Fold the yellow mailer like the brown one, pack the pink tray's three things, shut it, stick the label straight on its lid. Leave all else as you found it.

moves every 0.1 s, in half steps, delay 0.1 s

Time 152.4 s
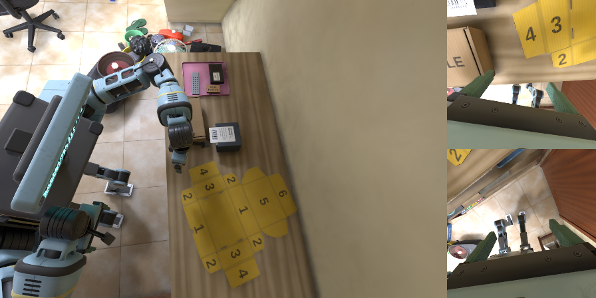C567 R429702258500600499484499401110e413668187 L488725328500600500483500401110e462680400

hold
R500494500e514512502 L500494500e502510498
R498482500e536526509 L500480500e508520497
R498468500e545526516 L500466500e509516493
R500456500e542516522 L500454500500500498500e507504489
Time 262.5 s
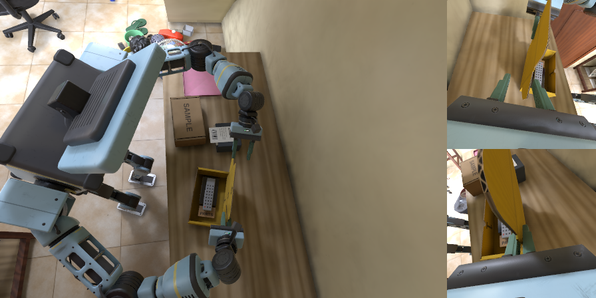C567 R532718273508567573600499491007e456700213 L547705324494567426400500509046e502682423

L520570500
L503558497
L500534498
L500512500
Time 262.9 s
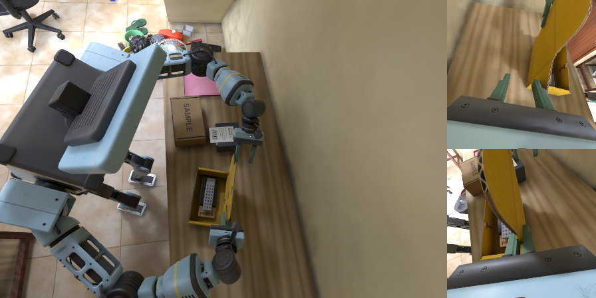C567 R532718273508567574600499491007e456701213 L549717323493567426400500509046e502687422

hold
hold
L485502505500504498500
L468504511499506494500
L459504507
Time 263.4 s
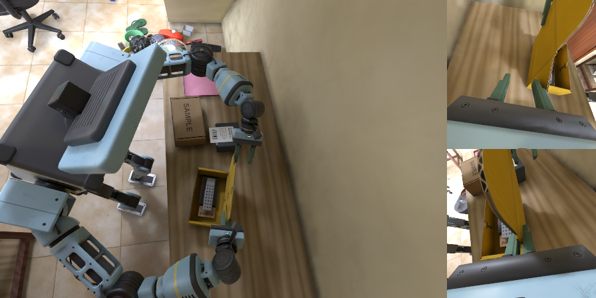C567 R532718273508567574600499491007e456701213 L547717324493567426401502511046e501688425

L456502495500502498500
L457502481
L461502470e502492498
L469502460
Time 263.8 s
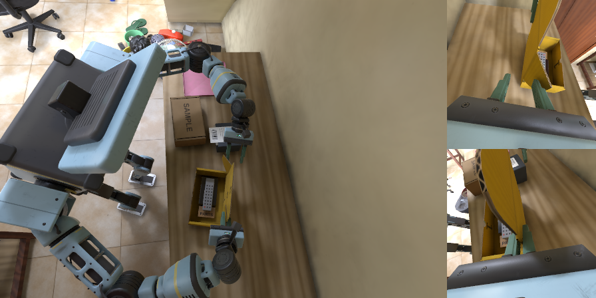C567 R531718274507567574600499492007e456701213 L538717323494567426401504511046e500688428

L476502454
L486502456500502502500
L497500458
L506500464
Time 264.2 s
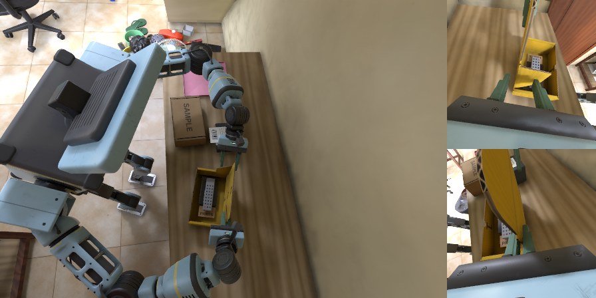C567 R532718274508567574600499491007e456701213 L534717314493567426401503512046e502687422

L512500469500500500476
L509500474
L505500476500498500460
L504500483
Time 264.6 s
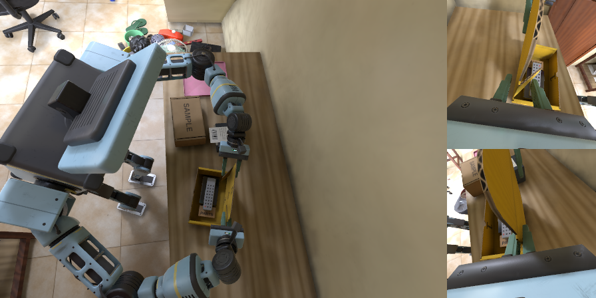C567 R532718274508567574600499490007e456701213 L535717308493567426401503513025e504687416

R498512500498500498500 L501502487500500498500
R492512500495500485500 L490504490498498482500e497488513
R484514499493498469500 L480506492496496464500
R476518501493498457500 L470512494496496454500
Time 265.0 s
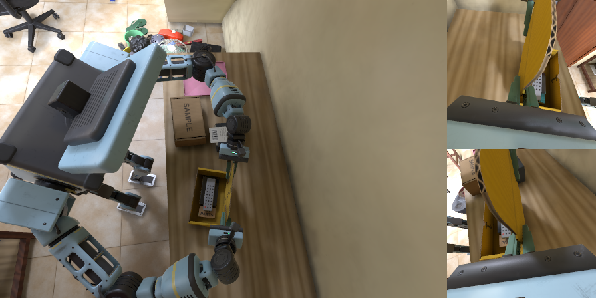C567 R531719273513567573599489492007e451702209 L534718306499567426401512512008e504685419

R474522502494498452500e435526457 L468516495495496448500e489482533
R476524501494496452500e435524463 L468520493495496448500e491492524
R480526500495496456500e440524470 L472522492494496454500e493528514
R482528500495498458500 L474524491495498456500e490570510
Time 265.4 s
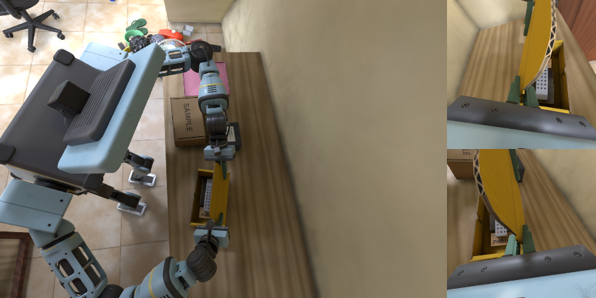C567 R525721273536561571589454495007e437707201 L527720306525560424412547509008e501685425

R482530500495498458500 L476528493496496454500e488590501
R485530499494498462500 L477528497495496460536
R492522500498498480500 L481524506497498478500
L488518519
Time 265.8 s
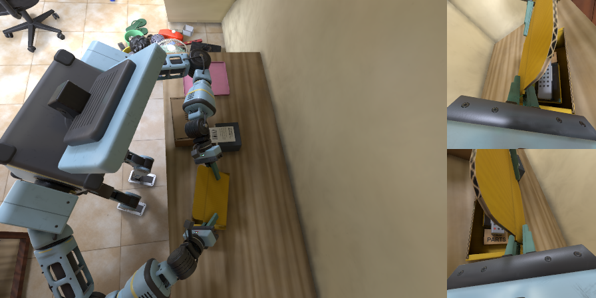C567 R521724273552550570570429498007e427712197 L522724306543547423430572505019e498700426

L497510531
L501506541
L502498557
L494478567505496505500
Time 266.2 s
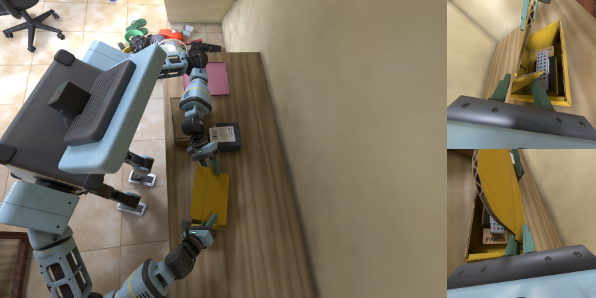C567 R521724273552549570570428498007e427712197 L521726314543546423431572505044e494699436

L471444566521488514500
L458418542536480523500
L471410496545476527500e556382420
L492412453545476529500e567376367
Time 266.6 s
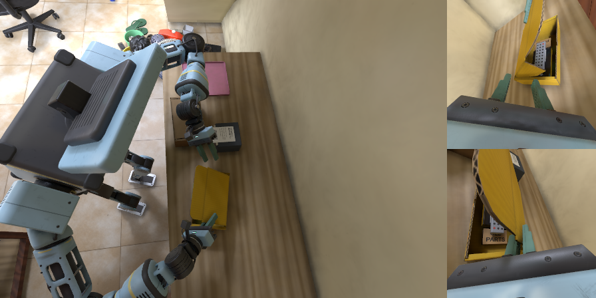C567 R521724273552549570570428498007e427712197 L515713325544564437422563509044e497680433

L508418423543478528500
L513434407540480524514
L511458399535480521500
L506482394533482519500
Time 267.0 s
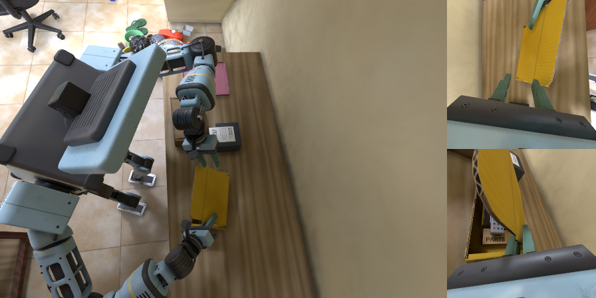C567 R521724273552549570570428498007e427712198 L517697308537587468410543512053e506660397

L499508394530484518500
L496524395526484515500
L497528409521486512500e463500365
L499524429516490509500e461502394
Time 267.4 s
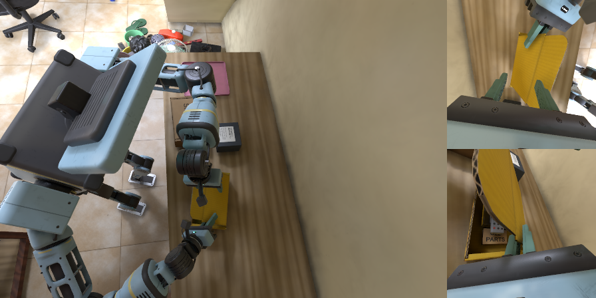C567 R521724273552549570570428498007e427712198 L516699285527596492404528508058e500658363

L501516459
hold
L504500499500500500500
hold
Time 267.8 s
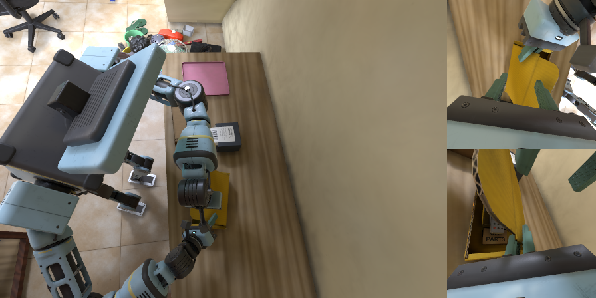C567 R521724273552549570570428498007e427712198 L515701278525597499403525507058e496658355

hold
hold
hold
L504502501
L506502501
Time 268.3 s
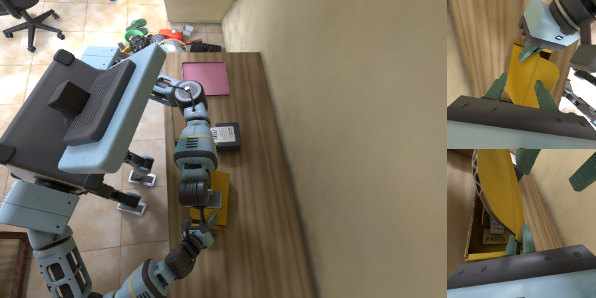C567 R521724273552549570570428498007e427712198 L515701278524597499403524507058e496658355

hold
hold
hold
L485512505499500494500
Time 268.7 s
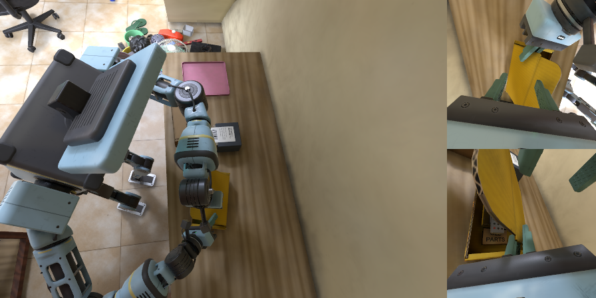C567 R521724273552549570570428498007e427712198 L516701278524597499403524507058e496658355

L469526509497500488500
L467534509498500482500
L474540504500500480500
L486548501500500482500
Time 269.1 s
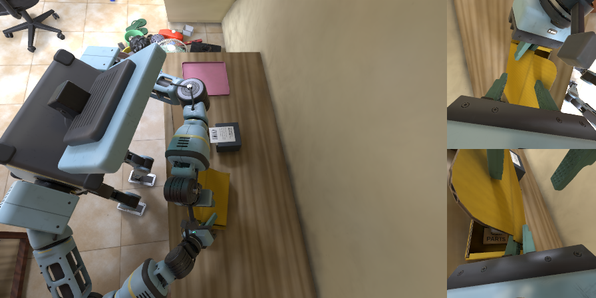C567 R521725273552549570569428500007e427712197 L509707280537593497407537506057e498659358

L498554500501500484500
L514554499501500494500e503518497
L524548499501500504486
L526540498501500516500
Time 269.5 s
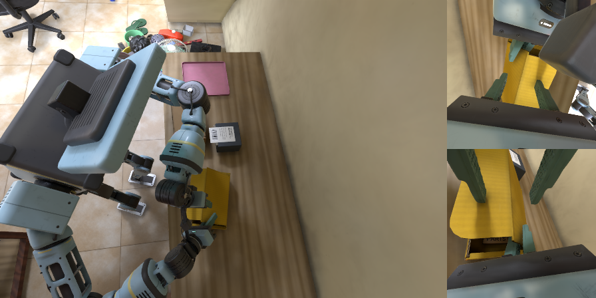C567 R521725273552549570569428499007e427712198 L510717280541591497409541507053e499663358

L526534498503498522500
L522524499501498522500
R498508498501500504500 L515522501501500516500
R494514499500500490500 L506526501500500498500
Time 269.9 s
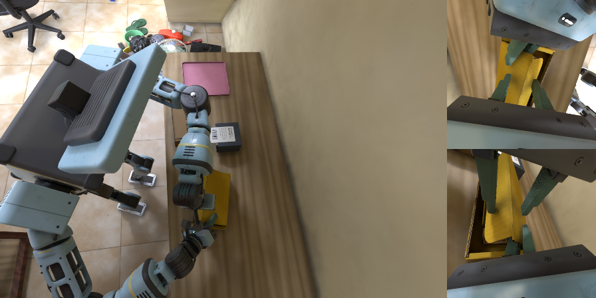C567 R521725273552549570569428499007e427712198 L513722279526596498404526507044e500668358

R489522498499500476500 L496532501499500478500
R485528499497500468500 L490534500498498464500
R485530499497498466500 L490534500499498457500e492488483
R487530499497498468500 L494530499498500462500
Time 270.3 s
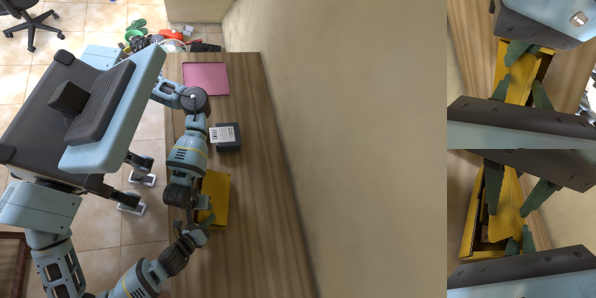C567 R519728273563535569548413500007e418716197 L511729280547588497412547506044e499668356

R491528498498500472500 L496522501497500468500
R493520497497500486500 L500510500498500480500
R495514497
hold
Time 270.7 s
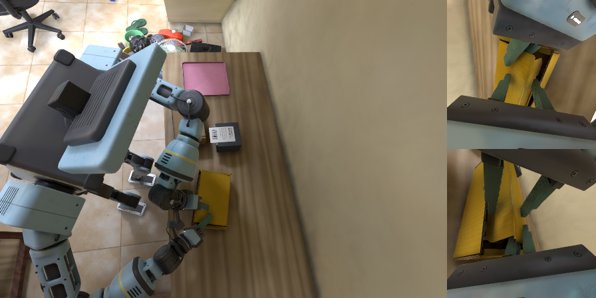C567 R518730273568526569535406501007e415719197 L510732280560580495420560506044e498668354

hold
R498510498499500504510 L505500505502500518507
R498508498 L506502509503502534500
R497502495 L508502509504502526500
